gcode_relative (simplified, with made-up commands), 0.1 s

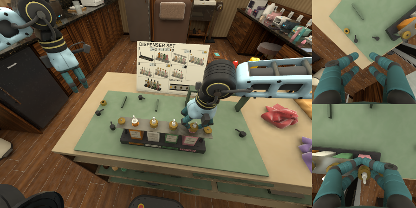R 402 -96 164, 15 1 -99, 11 -99 0, 0, tips 18 -10 127, 19 3 124, -19 21 131, -19 -21 131. L 446 347 259, 0 0 -100, -65 -76 0, 23, tips 19 19 131, 19 -20 131, -19 -20 131, -19 20 131. Base. Camera 132 11 547, 66 9 -74, 13 -99 0

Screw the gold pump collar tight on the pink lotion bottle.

T1 G91 G1 X-0.6 Y-3.6 Z0.0 A0.4 B-0.1 C-11.2 S0.0
